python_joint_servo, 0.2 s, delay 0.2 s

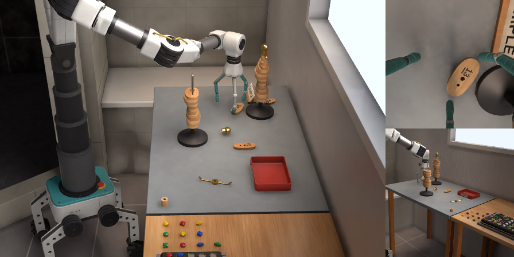R joints 58 30 -71 66 64 -81 82, 666 -257 28, 0 1 -100, 66 -75 -1, 118, tips 0 -66 200, 57 32 199, -56 33 200. Torso joints 482. Base. Camera -366 -2156 1285, 34 77 -54, 91 -41 0
arm.servo_j([1.010, 0.525, -1.236, 1.156, 1.119, -1.407, 1.438])
arm.gripper.move(0.118)
arm.move_thumb(0.000, -0.066, 0.200)
arm.move_index(0.057, 0.032, 0.199)
arm.move_middle(-0.056, 0.033, 0.200)
torso.move(0.482)
base.move(0.000, 0.000, 0.000)

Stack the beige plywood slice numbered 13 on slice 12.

arm.servo_j([0.997, 0.506, -1.240, 1.118, 1.108, -1.380, 1.423])
arm.gripper.move(0.119)
arm.move_thumb(0.000, -0.066, 0.199)
arm.move_middle(-0.057, 0.032, 0.200)
